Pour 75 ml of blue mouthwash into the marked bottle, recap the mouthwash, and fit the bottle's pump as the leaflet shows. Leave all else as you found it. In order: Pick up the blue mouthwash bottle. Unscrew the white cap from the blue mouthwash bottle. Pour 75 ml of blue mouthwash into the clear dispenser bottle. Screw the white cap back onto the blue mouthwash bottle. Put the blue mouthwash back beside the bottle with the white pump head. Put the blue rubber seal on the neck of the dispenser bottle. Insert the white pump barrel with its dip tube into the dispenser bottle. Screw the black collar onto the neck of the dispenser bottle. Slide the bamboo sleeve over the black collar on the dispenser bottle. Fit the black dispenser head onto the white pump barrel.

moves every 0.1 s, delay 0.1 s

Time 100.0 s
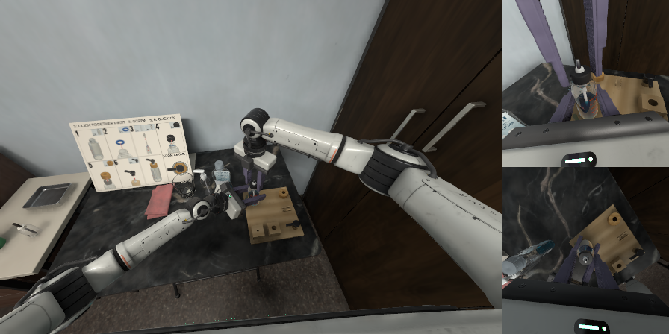C548 R504629343500600500584500446043e568561304 L510645348573544552558500419047e412600257 E496548

R500500500500447500500
R500500500500447500500
R500500500500447500500
R500499500500447500500
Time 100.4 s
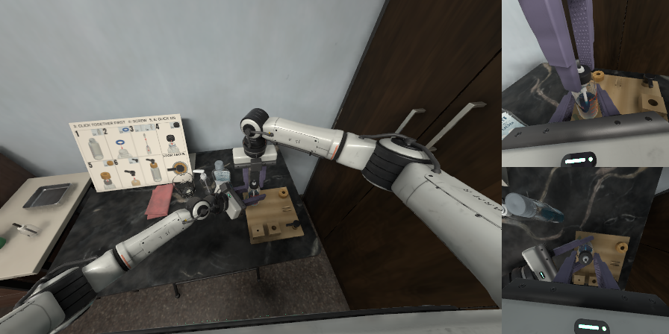C548 R504629343500600500597500523043e568558305 L510645348573544552558500419047e412600257 E496548

R500500500500447500500
R500500500500446500500
R500500500499446500500
R499500500499447500500
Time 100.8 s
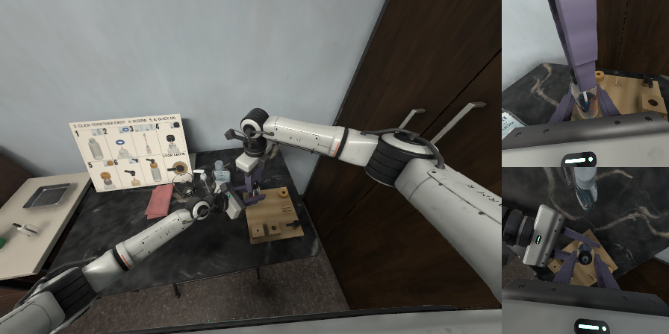C548 R504629343500600500551500586043e568556305 L510645348573544552558500419047e412600257 E496548

R500500500500447500500
R500500500500447500500
R500500500500447500500
R500500500500447500500
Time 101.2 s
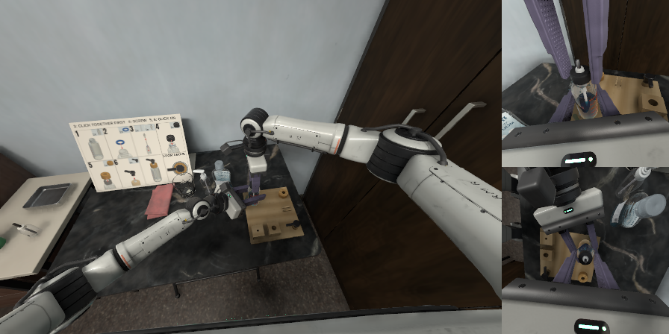C548 R504629343500600500473500596043e568554306 L510645348573544552558500419047e412600257 E496548

R500500500500447500500
R500500500500450500500
R500500500500469500500
R500500500500489500500
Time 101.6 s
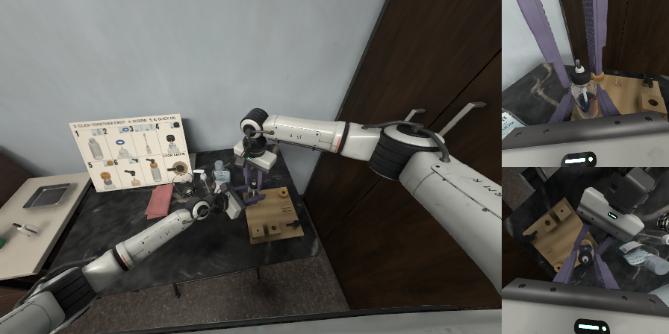C548 R504629343500600500413500549043e568552306 L510645348573544552558500419047e412600257 E496548

hold
hold
R500500500500478500500
R500500500500455500500
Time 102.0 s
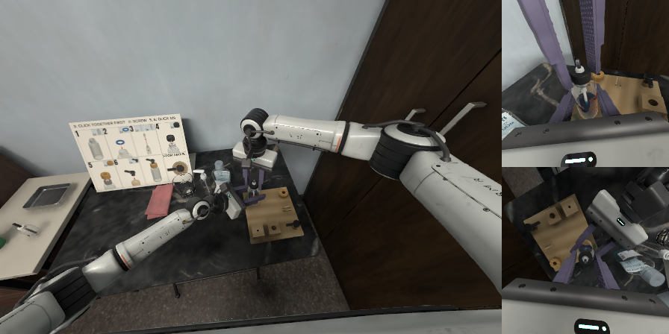C548 R504629343500600500407500536043e568552306 L510645348573544552558500419047e412600257 E496548

R500500500500448500500
R500500500499447500500
R500500500500447499500
R500500500500450500500
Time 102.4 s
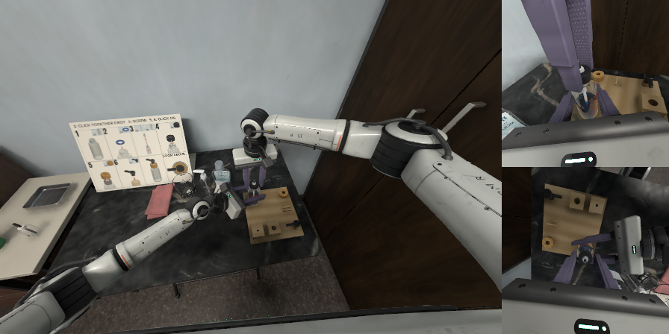C548 R504629343500600500405500469043e568551306 L510645348573544552558500419047e412600257 E496548

R500500500500469500500
R500500501500489500500
hold
R500500500500500500484
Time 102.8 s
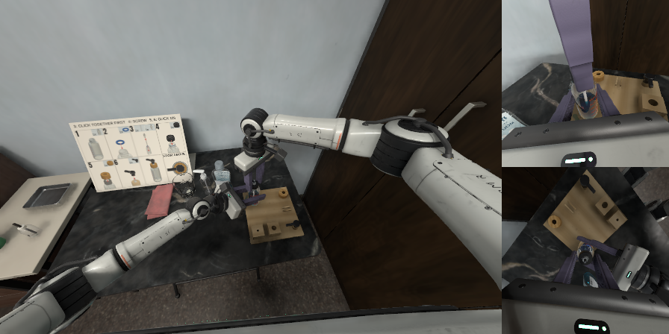C548 R504629343500600500430500428043e568550306 L510645348573544552558500419047e412600257 E496548

hold
hold
hold
hold
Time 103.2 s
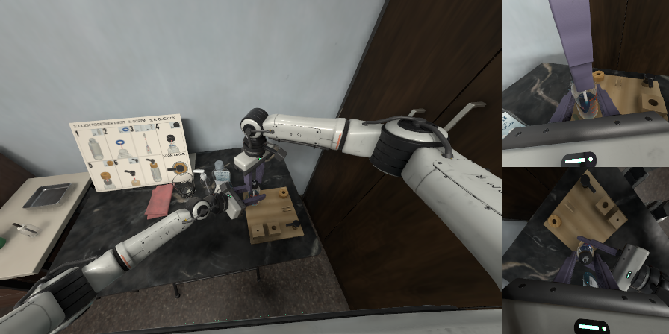C548 R504629343500600500430500428034e568550306 L510645348573544552558500419047e412600257 E496548

hold
R500500500500504500500
R500500500500522500500
R500500500500541500500
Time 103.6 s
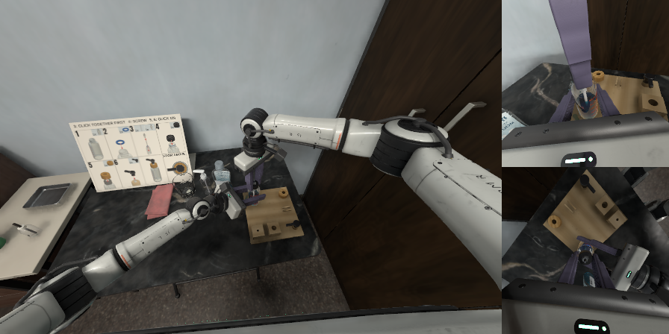C548 R504629343500600500429500430033e568550306 L510645348573544552558500419047e412600257 E496548

R500500500500550500500
R500500500500552500500e500506499
R500500500500552500500
R500500500500551500500
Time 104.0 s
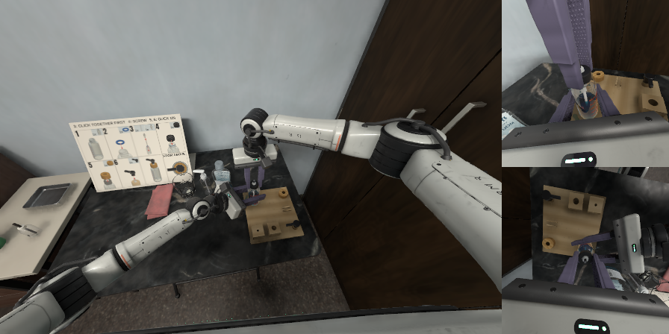C548 R504629343500600500400500492033e568551306 L510645348573544552558500419047e412600257 E496548

R500500500500551500500
R500500500500552500500
R500500500500552500500
R500500500500552500500
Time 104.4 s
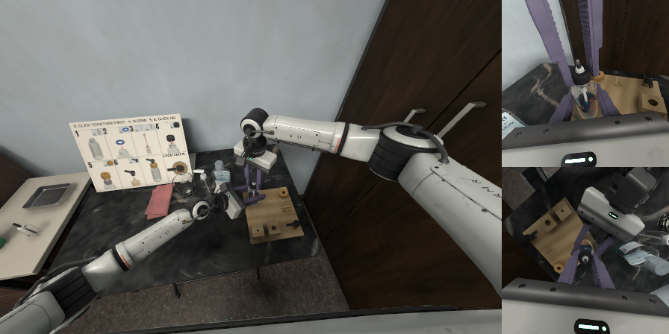C548 R504629343500600500423500564033e568553306 L510645348573544552558500419047e412600257 E496548

R500500500500552500500
R500500500500551500500
R500500500500551500500
R500500500500552500500
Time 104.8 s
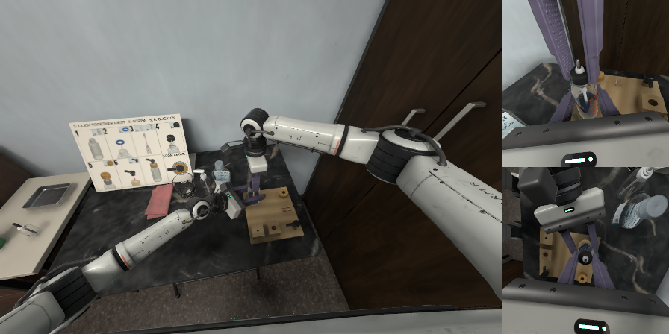C548 R504629343500600500490500600033e568554305 L510645348573544552558500419047e412600257 E496548

R499500500500552500500
R499500500500552500500
R500500500500552500500
R500500500500552500500
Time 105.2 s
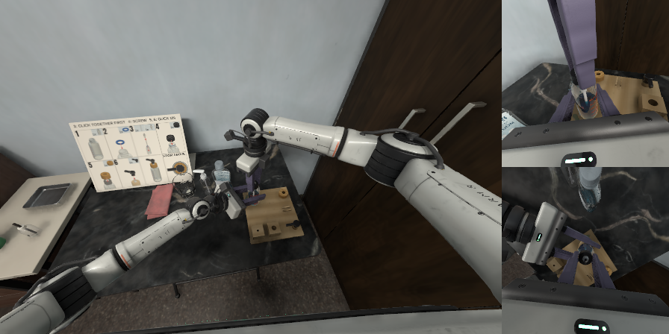C548 R504629343500600500563500577033e568556305 L510645348573544552558499419047e412600257 E496548

R500500500500551500500e499508498
R500500500500551499500
R500500500500552500500
R500500500500552500500
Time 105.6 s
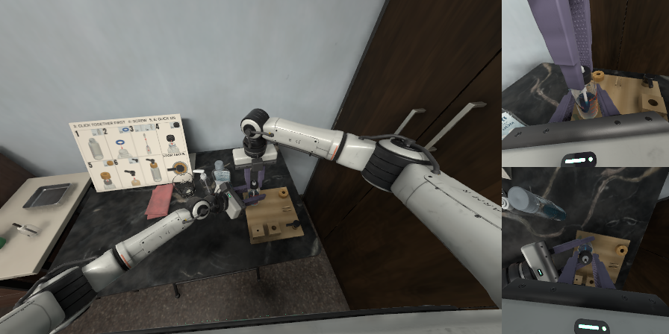C548 R504629343500600500600500501033e568560304 L510645348573544552558499419047e412600257 E496548

R500500500500552500500
R500500500500551500500
R500500500500547500500
R500500501500541500500
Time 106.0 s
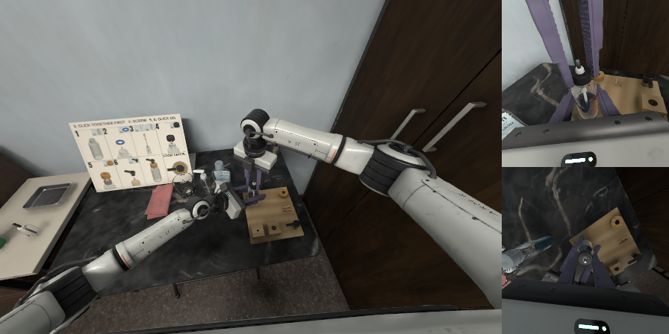C548 R504629343500600500578500438033e568562303 L510645348573544552558500418047e412600257 E496548

R500500501500535500500
R500500500500529500500
R499500500500518500500
hold
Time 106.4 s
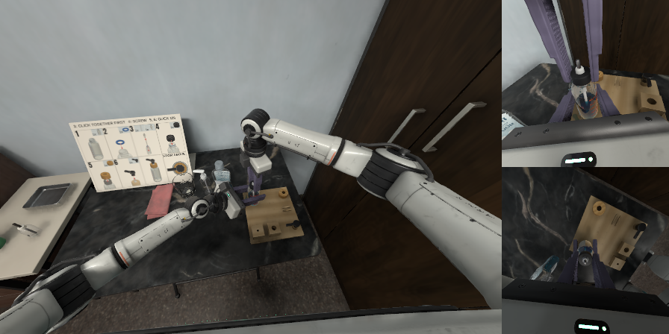C548 R504629343500600500538500407034e567563303 L510645347574544550556500417047e412599258 E496548

R499500501500503500500
hold
R499500500500502500513
hold
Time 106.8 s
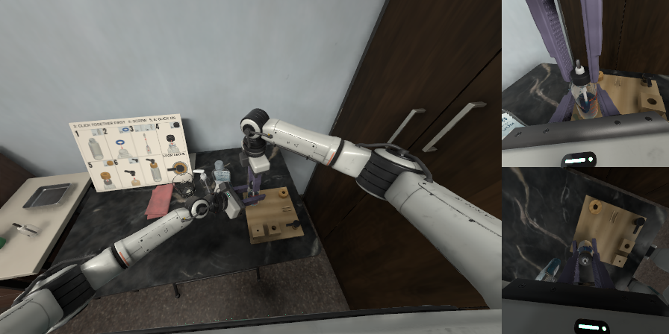C548 R504629343500600500533499406033e567563303 L510645347574544551557499418047e412599258 E496548

hold
hold
hold
hold
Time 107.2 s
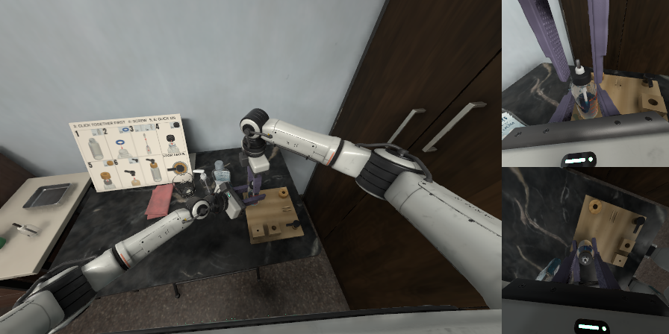C548 R504629343500600500532500405046e567563303 L510645348573544552558500418047e412600257 E496548

R500501500500497500500
R500500500500478500500
R500500500500458500500
R501500500500449500500
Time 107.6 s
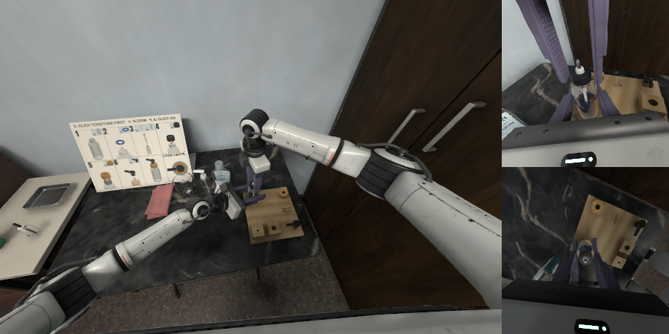C548 R503629343500600500545500411046e567563303 L510645348573544552558500419047e412600257 E496548

R501500500500448500500
R500500500500448500500
R500500500500448501500
R500500500500447500500
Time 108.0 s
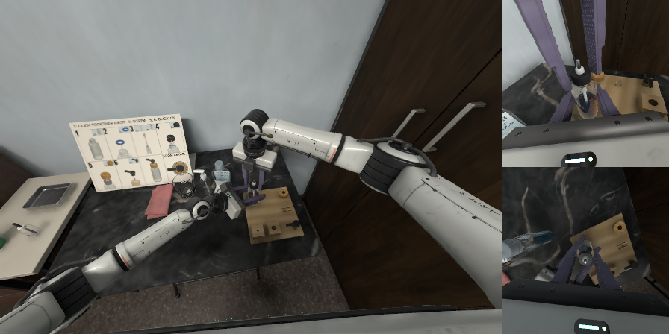C548 R504630343501600500595499468046e567560304 L510645348573544552558500419047e412600257 E496548

R500498500500451500500
R499490500500469500500
R500480501500488501510
R500470500501496502500
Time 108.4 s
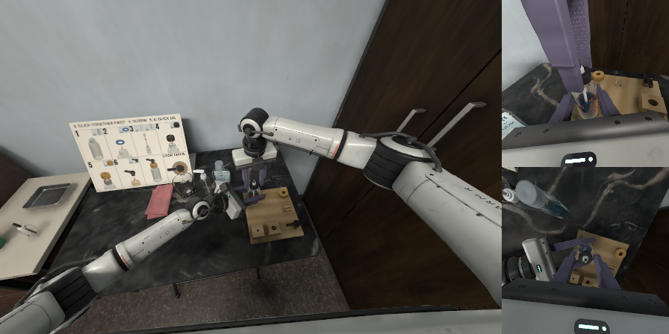C548 R504628343500600500595499532046e568557305 L510645348573544552558500419047e412600257 E496548

R502465501503496503500
R508467503506493505500
R515474506508490507500
R526484508508489508500
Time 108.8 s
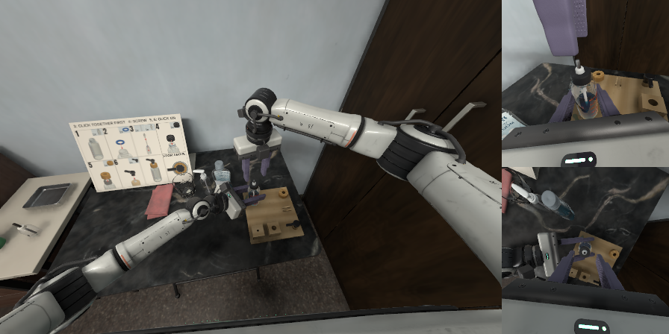C548 R505614344495600505591502541056e575551305 L510645348573544552558500419047e412600257 E496548

R535492509508488508500
R539497509509488508500
R540500509509488508500
R539501509509488508500
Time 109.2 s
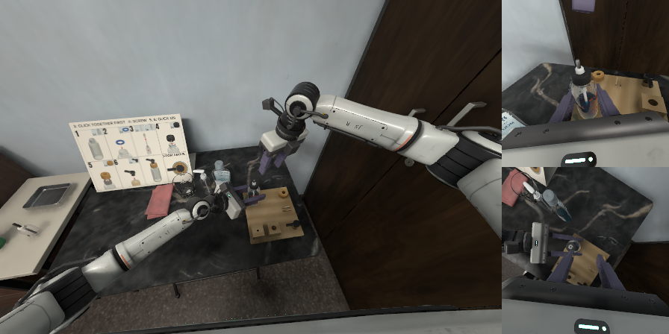C548 R519609348481597517582506557056e596552298 L510645348573544552558500419047e412600257 E496548

R536505509508488508500
R526515507508487508500
R516525505509487509500
R507535503509488509500
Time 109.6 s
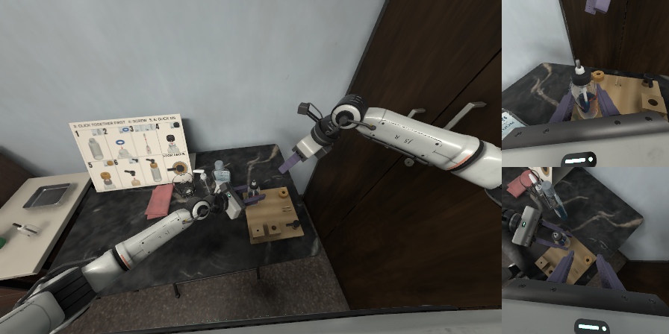C548 R534612351465591524569507572056e613555285 L510645348573544552558500419047e412600257 E496548

R500541501509488508500
R497543500510488508500
R497541500509488508500
R498535500508490507500
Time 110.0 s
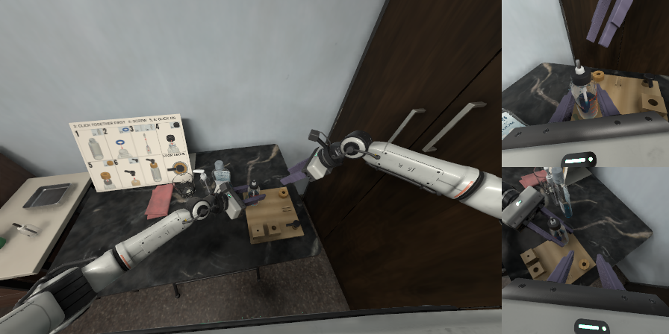C548 R535629352449581528553504584056e618563277 L510645348573544552558500419047e412600257 E496548

R498527500507492505500
R499515500
R499505500501499501500
hold
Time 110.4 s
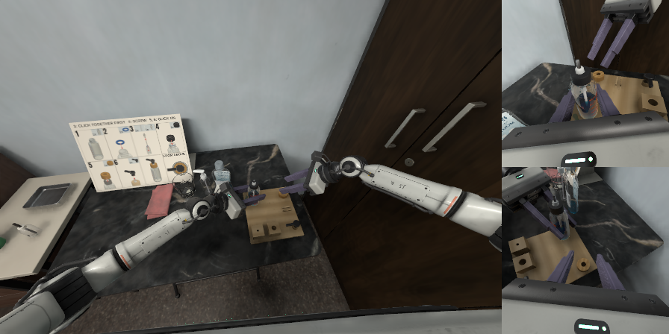C548 R534641352440575529543500590056e617570274 L510645348573544552558500419047e412600257 E496548

hold
R500510500
R501521499
R501526499
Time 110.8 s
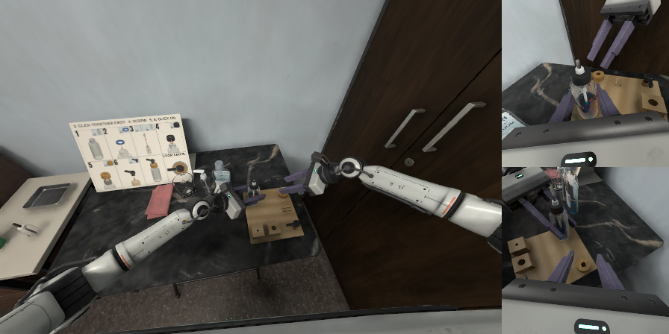C548 R534642352439574529543500590056e616571274 L510645348573544552558500419047e412600257 E496548

R500525500
R499520500
R500514499
R500506500
